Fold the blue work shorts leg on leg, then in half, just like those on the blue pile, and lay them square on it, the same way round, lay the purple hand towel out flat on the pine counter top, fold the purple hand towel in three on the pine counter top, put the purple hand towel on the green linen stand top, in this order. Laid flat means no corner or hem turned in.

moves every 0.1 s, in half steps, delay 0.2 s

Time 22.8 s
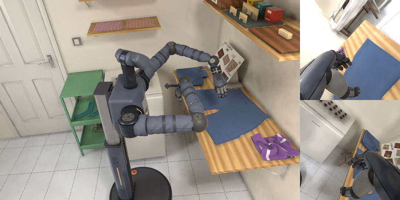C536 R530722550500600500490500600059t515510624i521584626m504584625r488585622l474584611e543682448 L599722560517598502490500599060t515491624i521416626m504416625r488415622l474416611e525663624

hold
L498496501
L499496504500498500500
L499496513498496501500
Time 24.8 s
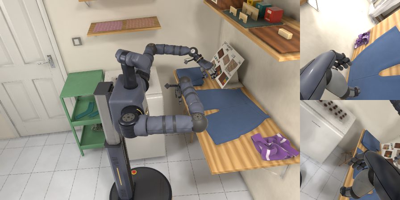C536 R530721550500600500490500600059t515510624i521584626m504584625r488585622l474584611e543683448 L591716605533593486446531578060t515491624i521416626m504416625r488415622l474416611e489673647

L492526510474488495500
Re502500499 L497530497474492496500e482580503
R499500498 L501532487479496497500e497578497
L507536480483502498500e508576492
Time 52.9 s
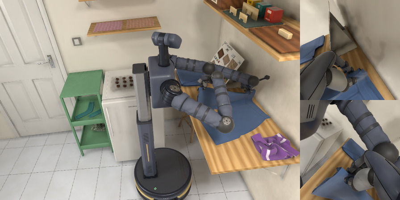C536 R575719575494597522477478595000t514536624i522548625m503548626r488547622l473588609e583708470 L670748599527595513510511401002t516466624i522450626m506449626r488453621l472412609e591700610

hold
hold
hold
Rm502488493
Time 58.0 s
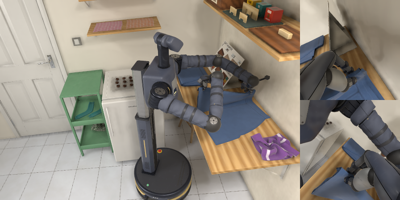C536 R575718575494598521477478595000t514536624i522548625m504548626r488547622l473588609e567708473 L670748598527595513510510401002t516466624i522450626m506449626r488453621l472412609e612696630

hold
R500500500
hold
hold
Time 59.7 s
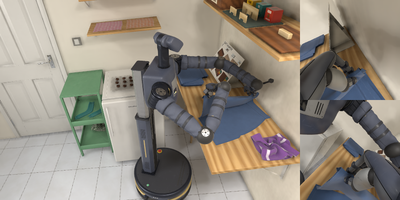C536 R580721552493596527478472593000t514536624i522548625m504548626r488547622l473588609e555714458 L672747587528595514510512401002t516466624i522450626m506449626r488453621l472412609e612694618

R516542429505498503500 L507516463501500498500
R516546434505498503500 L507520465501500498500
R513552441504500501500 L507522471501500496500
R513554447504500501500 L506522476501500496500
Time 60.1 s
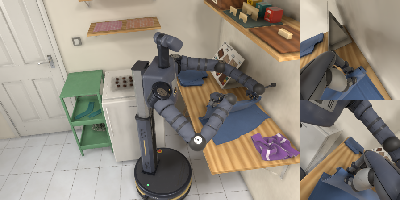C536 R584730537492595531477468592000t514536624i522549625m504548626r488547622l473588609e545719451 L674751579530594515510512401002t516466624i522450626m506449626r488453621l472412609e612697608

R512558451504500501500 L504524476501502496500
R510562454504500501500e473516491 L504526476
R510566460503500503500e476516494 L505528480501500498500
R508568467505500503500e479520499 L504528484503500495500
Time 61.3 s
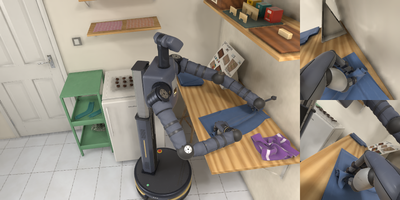C536 R589768517490590541478457588000t514536624i522549625m504548626r488547622l473588609e530734450 L676767569536592517511514402002t516466624i522450626m506449626r488453621l472412609e604708588

R500502500
hold
hold
R493500506
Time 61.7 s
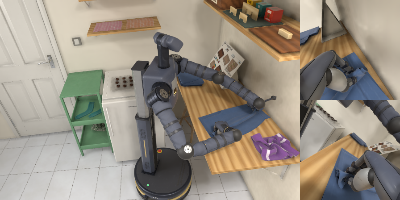C536 R589768517490591541478458588000t514536624i522549625m504548626r488547622l473588609e530734450 L676767569536592517511514402002t516466624i522450626m506449626r488453621l472412609e604708588

R489500511
R488502516
R489502513
R492500508
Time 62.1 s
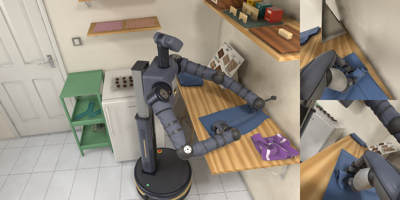C536 R588768519490591541478458588000t514536624i522549625m504548626r488547622l473588609e529734450 L676767569536592517511514402002t516466624i522450626m506449626r488453621l472412609e604708588

hold
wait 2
Rt505531487i497485493m500494496r499505502l500501500 L500498500t502470486i497517492m499507496r499495502l500499500
R499498502t501501501i500513503m499519503r497522505l500505498 L500496500t499498501i500489503m498483503r497474506l500495498
R499494502t501468503i502543503m500543503r496544503l500510496 L501494502t499530503i501461503m498458503r499451503l500490496
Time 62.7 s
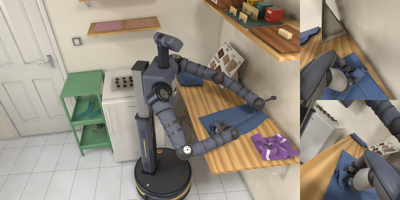C536 R587768520490591541478458588000t514536624i522549625m504548626r488547622l473588609e529734450 L676767569536592517511514402002t516466624i522450626m506449626r488453621l472412609e604708588

R500492500t502454500i499551499m501551499r498548499l499514494 L501492502t499546499i499451499m498454501r499452498l499486494
R500492500t502448494i498539496m501536496r500534496l500512494 L500492500t500544496i498463497r500473496l500488494
R500494500t502460489i497519495m501518495r502513497 L499494498t500522495i498479495m500483496r502486496
R501496496t502469489m500506498r502507498 L499494496m500491497r502493498
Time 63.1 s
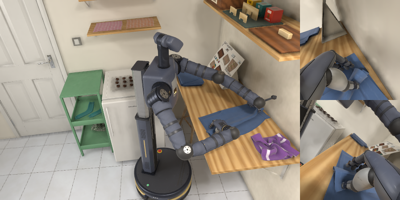C536 R587767520490591541478458588059t514514627i524587629m504588630r484589626l471598606e529734450 L676766570536592517511514402063t515491627i523415629m504411629r486408626l472402606e605707589

R502496493t502480491i500503499r502505498 L500492494
R502494493t502490495 L503490495
R500490494t501498499 L501490496
R501488496t499511505 L501488496
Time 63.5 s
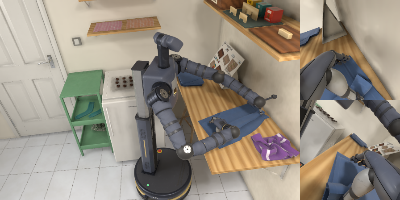C536 R587765520490591541478458588096t516474617i521604625m504606625r487605622l472602604e529733450 L676764569536592517511514402096t516512623i521395624m504394625r487394622l472398604e605706589

R501486496t498515507 L500486494
R502484493t499513506 L502484491
R502480491t499507503e502484491 L502482491
R504476491498502501500t500503501 L499478490500502500500
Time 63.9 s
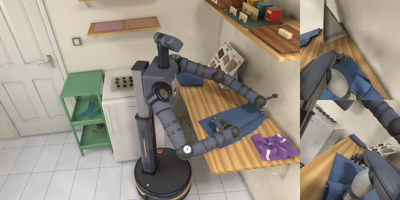C536 R587763519490591541478458588096t516480620i521606624m504606625r487607621l472602603e529733449 L676762568536592517511514402096t515513623i521394624m504393625r488393622l472398603e605705587

R506472490496504499500 L496472491501504502500
R509468494491506498500 L488468493501508504500
R511464495487508499500 L480464495501512504500e523470541
R512460499484510500500 L472462497499514504500
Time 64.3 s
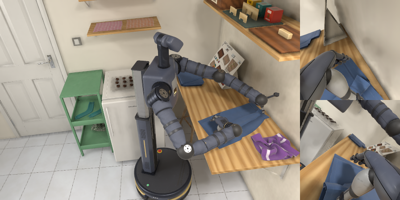C536 R588758517490591540479459589096t515488623i521606624m504606625r487607621l472603603e529729447 L676757566536592517509514401096t515513623i521394624m504393625r488393622l472398603e605702587

R513456503481510499500 L469458500500516506500
R514456505481512499500 L466458503500516506500
R512458505481512499500 L466458505502516506500
R512460507481512499500 L467460507502518506500e510466547
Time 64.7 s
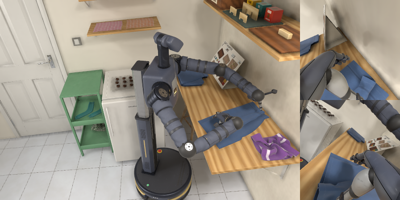C536 R591750516493595529485470594096t515487623i521606624m504606625r487607621l472603603e532724445 L671749565534593513499515401096t515513623i521394624m504393625r488393622l472397603e610696598

R513462511483512498500 L467462507502518508500e509454541
R511468511483512498500e513482501 L465468509500516508500e506456538
R511474510483512498500e521474501 L467476509500516506500e503464534
R506486507487506499500 L479488506
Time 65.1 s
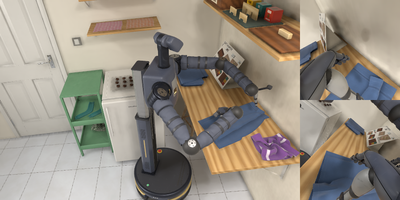C536 R594742517496599517494483598096t515487623i521606624m504606625r487607621l472603603e536718445 L663740566532594510485515402096t515513623i521394624m504393625r488393622l472397603e612689608

R503494503496502499500
L499498498501500502500
hold
L500500500
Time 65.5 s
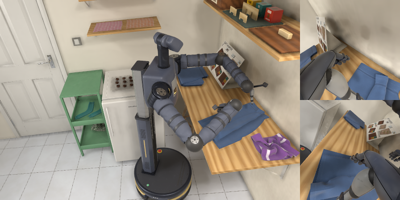C536 R595738518497600508499492600096t515487623i521606624m504606625r487607621l472603603e540714445 L659737567530595507478515404096t515513623i521394624m504393625r488393622l472397603e612684613

hold
hold
L501502502
hold
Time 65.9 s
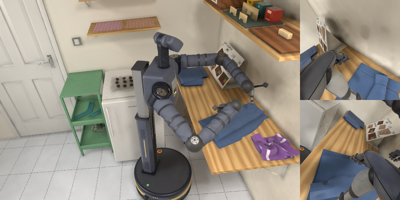C536 R595738518498600508499492600096t515487623i521606624m504606625r487607621l472603603e540714445 L659737567530595508477515404096t515513623i521394624m504393625r488393622l472397603e612684612

R498500501
R498500501
hold
hold
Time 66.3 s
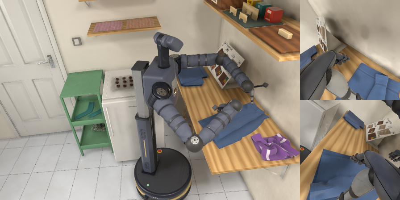C536 R595738518498600509499491600096t515487623i521606624m504606625r487607621l472603603e539714445 L659737567530595508477515404096t515513623i521394624m504393625r488393622l472397603e612684613

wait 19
R507502494496496499500 L481504507503516503500e499478521
R513506488493494498500 L464508514503530505500e498456538
R515510488491492498500 L459510517504536507500e497458542
R514512492491492498500 L460514513504536509500e496474540
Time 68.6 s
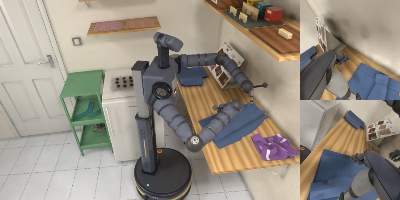C536 R595739518498600507498493600096t515487623i521606624m504606625r487607621l472603603e540714445 L657738567529595507473515405096t515513623i521394624m504393625r488393622l472397603e612683614

R517514495491492498500 L463516510504538509500e497488536
R517518495491492498500 L465520507504538509500e497494536
R518520499491492498500 L468520504504536509500
R518522504491492498500 L468522504504536507500
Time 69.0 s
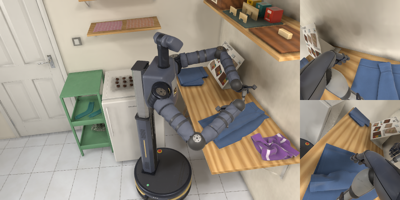C536 R599741515499600501492499600096t515487623i521606624m504606625r487607621l472603603e543713447 L649741570525597503447516416096t515513623i521394624m504393625r488393622l472397603e612676623

R516524506491492498500 L469526502504536507500
R517524508491494498500 L473528501504536509500
R517526510491494496500 L475528498504536509500
R516526512491492496500 L477528498504536507500
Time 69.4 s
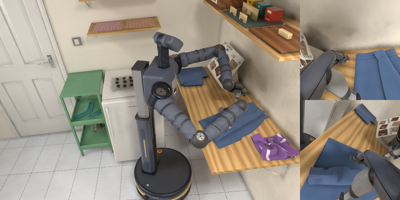C536 R603746515500600495486505599096t515487623i521606624m504606625r487607621l472603603e547713451 L642746571520598500426515434096t515513623i521394624m504393625r488393622l472397603e611676630

R514528513491492498500 L479530497502536508500
R512528515491492498500 L481532497503538510500
R511528518491492498500 L482532496504538509500
R510530516491492498500 L484532496504536507500
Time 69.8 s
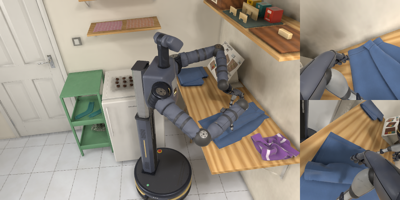C536 R606752517502599488481512597096t515487623i521606624m504606625r487607621l472603603e551714455 L636752570514599498410512457096t515513623i521394624m504393625r488393622l472397603e610678635

R508530516 L487532497504536507500
R507530517 L489532497504536507500
R507528517 L493532496504536507500
R504528515 L495534495504534507500
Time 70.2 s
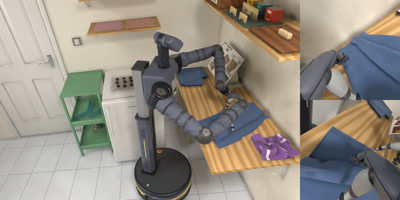C536 R609758521504598483476518596096t515487623i521606624m504606625r487607621l472603603e555716459 L633759569507600499401507484096t515513623i521394624m504393625r488393622l472397603e609680640

R500528516 L495532497502522506500e498510509
R498524515 L496530499e501510498
R498514509 L498518501
L500506500
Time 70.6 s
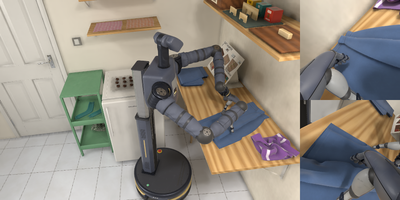C536 R610764524504598483476518596096t515487623i521606624m504606625r487607621l472603603e556719462 L631767569502600500400502507096t515513623i521394624m504393625r488393622l472397603e609683643

R500500500
hold
hold
hold
L499498498
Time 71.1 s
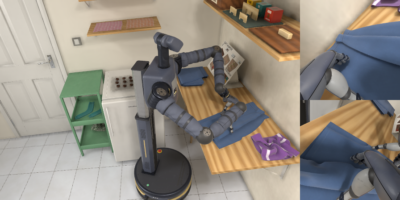C536 R610766526504598483477518596096t515487623i521606624m504606625r487607621l472603603e556720463 L631769569502600500400502507096t515513623i521394624m504393625r488393622l472397603e609684643

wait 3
L500502500
L500510500
L500516500
L500514500
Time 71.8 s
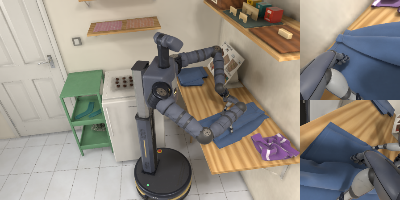C536 R610766526504598483476517596096t515487623i521606624m504606625r487607621l472603603e556720463 L631769568502600500400502507096t515513623i521394624m504393625r488393622l472397603e609684642

L500510500
L500510500
L500510500t499499500
L498510501t499499501
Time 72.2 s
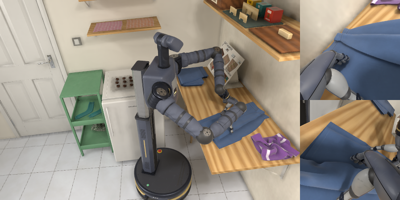C536 R610766526504598483477517596096t515487623i521606624m504606625r487607621l472603603e556720463 L631771568501600500400501507096t516513622i521394624m504394625r488393622l472397603e609686642

hold
Lt500498501
Lt500498500m501500501
hold
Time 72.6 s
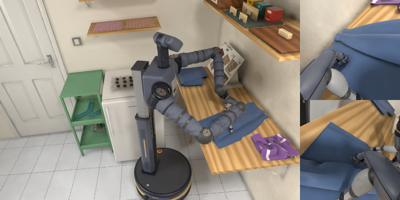C536 R609766526504598483477518596096t515487623i521606624m504606625r487607621l472603603e556720463 L631772568502600500400502507096t515513623i521394624m504394625r488393622l472397603e609686642

hold
hold
Lt500497501
R502504499 Lt500496501
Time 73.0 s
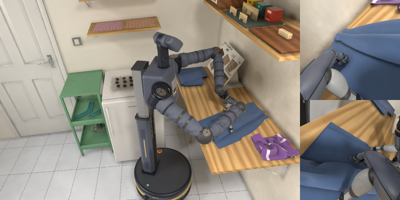C536 R609766526504598483477517596096t515487623i521606624m504606625r487607621l472603603e556720463 L631772568502600500400502507096t515513622i521394624m504393625r488393622l472397603e609686642

R502508499 Lt500495501
R502510499
R502508499
hold
R502504499 Lm501502500
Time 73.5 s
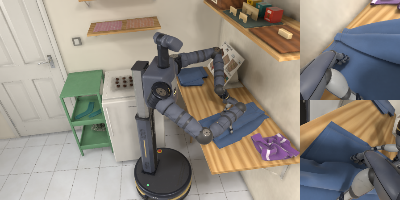C536 R609767526504598483476518596096t515487623i521606624m504606625r487607621l472603603e556721463 L631772568502600500400502507096t515511623i521394624m504393625r488393622l472397603e609686642

R502504499
R502504499
R502504499
R502504499 Lm501503501
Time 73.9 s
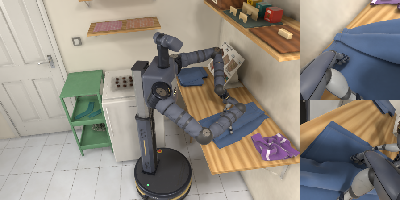C536 R609768526504598483476517596096t515487623i521606624m504606625r487607621l472603603e556721463 L631772568502600500400502507096t515511623i521394624m504393625r488393622l472397603e609686642

R501504498 Lt501497500
R501506498
Lt501497501
hold
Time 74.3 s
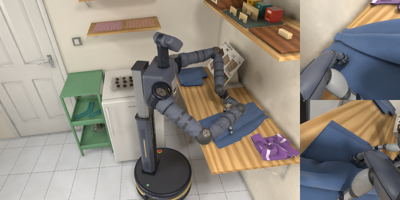C536 R609769525504598483476517596096t515487623i521606624m504606625r487607621l472603603e556721463 L631772568502600500400502507096t515511622i521394624m504393625r488393622l472397603e609686642

hold
L500508500
hold
Lm500503501
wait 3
Rm500500501
L500510500
hold
R502504499
hold
hold
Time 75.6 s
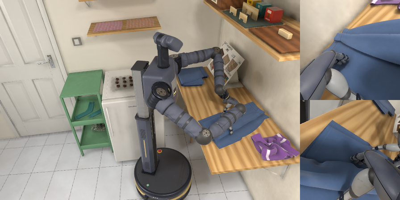C536 R609769525504599484477517596096t515488623i521606624m504606625r487607621l472603603e555721463 L631772568502600500400502507096t515511623i521394624m504394626r488393622l472397603e609686642

hold
hold
Lm501503501
hold
Rm501500500
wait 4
Lm501502500
R503504497m500500499
R506502490
R510502483
R515502477
R515500477m499498501
R515500477
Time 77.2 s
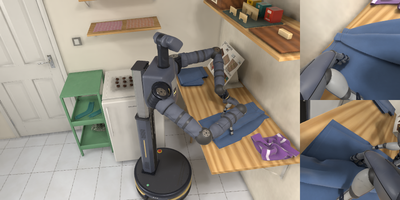C536 R610769524504599483477517596096t515488623i521606624m504608624r487607621l472603603e555721463 L631772568502600500400502507096t515510623i521394624m504394625r488393622l472397603e609686642

R513502480 Lt501498500m501502501
R513502480m500498501
R513502478
R515502477
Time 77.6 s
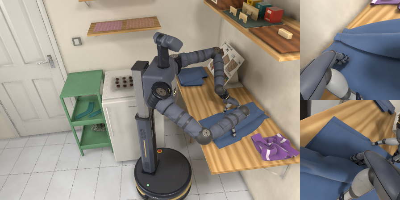C536 R613769519504599483476517596096t515488623i521606624m504607625r487607621l472603603e555720462 L631772568502600500400502507096t515510623i521394624m504394625r488393622l472397603e609686642

R515502479 Lm500502501
R513502480
R513502480m500498501
R513502478
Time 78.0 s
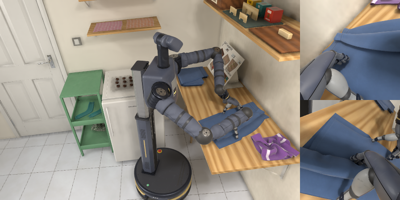C536 R615769515504599483477517596096t515488623i521606624m504607625r487607621l472603603e556720462 L631772568502600500400502507096t515511623i521394624m504394625r488393622l472397603e609686642

R513502480m500497501
R509502487m500496500
hold
hold
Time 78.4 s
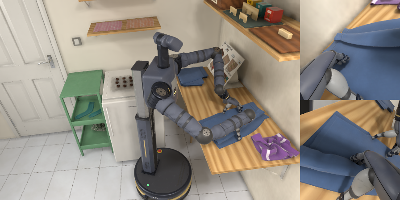C536 R618769511504599483476517596096t515488623i521606624m504608626r487607621l472603603e556719462 L631772568502600500400502507096t516511622i521394624m504394626r488393622l472397603e609686642

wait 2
R504502499
R505504497 Lt500497501
Lm501502500
hold
